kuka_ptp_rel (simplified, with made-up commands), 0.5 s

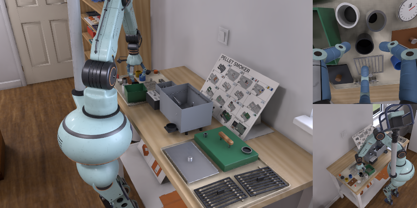R joints -53 32 110 -5 35 6, 286 380 85, 0 1 -100, 63 78 1, 64, tips 0 -40 146, 35 20 146, -34 20 146. Torso joints 321. Base. Camera -236 -1088 786, 36 79 -50, 91 -41 -1

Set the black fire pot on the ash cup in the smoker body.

PTP_REL {A1 0.31, A2 4.69, A3 0.04, A4 -0.71, A5 -4.75, A6 0.54}
GRIP(63.4)
